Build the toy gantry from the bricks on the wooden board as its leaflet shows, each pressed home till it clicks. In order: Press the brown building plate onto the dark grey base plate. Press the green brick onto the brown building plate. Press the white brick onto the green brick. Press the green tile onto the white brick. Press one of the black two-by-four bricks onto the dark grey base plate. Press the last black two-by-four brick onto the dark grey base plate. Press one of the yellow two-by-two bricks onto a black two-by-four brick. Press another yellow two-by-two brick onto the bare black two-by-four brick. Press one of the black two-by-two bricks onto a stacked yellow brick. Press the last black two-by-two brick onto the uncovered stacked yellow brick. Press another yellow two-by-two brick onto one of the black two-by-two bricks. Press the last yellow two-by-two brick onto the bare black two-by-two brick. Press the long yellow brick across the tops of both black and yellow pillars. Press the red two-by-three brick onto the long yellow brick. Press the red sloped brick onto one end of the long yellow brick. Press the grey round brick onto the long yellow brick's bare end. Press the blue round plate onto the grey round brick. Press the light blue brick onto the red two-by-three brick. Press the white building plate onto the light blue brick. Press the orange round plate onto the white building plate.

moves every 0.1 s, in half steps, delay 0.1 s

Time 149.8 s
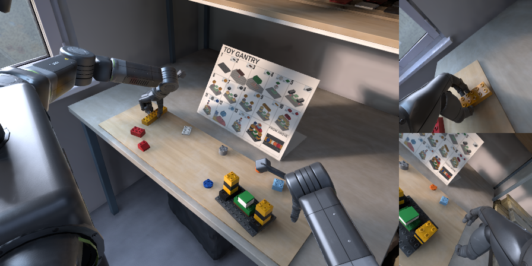C539 R565649359500600501561499579054t514512624i523580625m506581625r490540566l478539559e552594259 L454670491500600500582500443026t515475624i523434625m506434625r490460561l479461555e411593440

R571506472500478500500 L531458454500516500500
R584514468500470500500 L546460430500528500500r500499497l500499498
R589520468500468500500 L557464413500534500500
R571522474500474500500 L560470408500538500500e505488503
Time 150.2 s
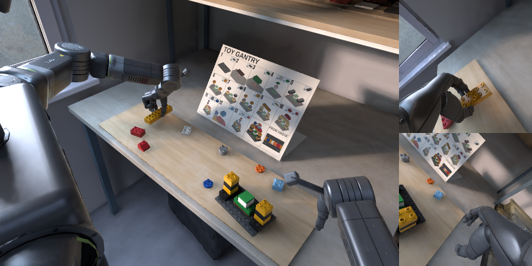C539 R579651354500600500547500588054t515512624i523580625m506581625r490540566l479539559e552592256 L461663482500600500574500433026t515475624i523434625m506434625r490459558l478460553e409590441

R547522484500484500500 L564474409500540500500r500499498l500499499
R520516491500492500500 L561478412500540500500
R507508496 L557478413500540500500
L554478416499540498500
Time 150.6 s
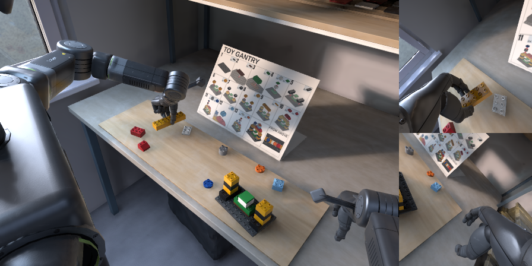C539 R588656351499600500538500592054t514512624i523580625m506581625r490540566l479539559e552593257 L475657462500600501550501413026t515475624i523434625m506434625r490458556l478459552e412589441

L555478418499540498500e531498498
L554480421498538501500e535494499
L556480420498540501500e539496497
L554482421500540500500e541496497
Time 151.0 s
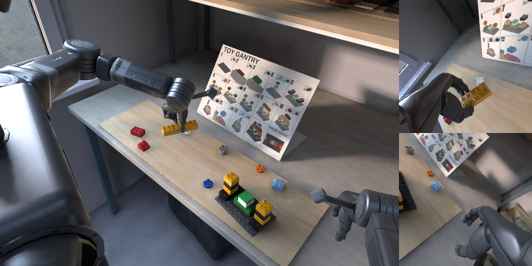C539 R588656351500600500538500592054t514512624i523580625m506581625r490540566l479539559e552593257 L485654448500600500527500404026t515475624i523434625m506434625r490458556l478459552e416588441

L552480422500540500500
L552480422500540500500
L552480423500540500500
L552482422500540500500
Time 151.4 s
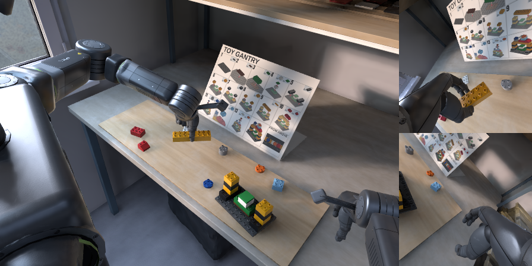C539 R588656351500600500538500592054t514512624i523580625m506581625r490540566l479539559e552593257 L497650432500600501499501400026t515475624i523434625m506434625r490458556l478459552e425588440

L552480423500540500500e549494488
L554480421499540498500e554492484
R497498499 L554480421499540498500e552490485
L553480419498540501500
